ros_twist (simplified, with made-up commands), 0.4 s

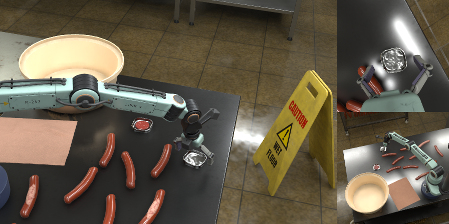R 284 -512 19, 25 -9 -96, -33 -94 0, 92. Camera -684 -618 906, 78 15 -60, 23 -97 5

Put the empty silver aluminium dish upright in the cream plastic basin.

twist: {linear: {x: -0.001, y: 0.000, z: 0.000}, angular: {x: 0.00, y: 0.00, z: 0.00}}
gripper: {position: 0.056}
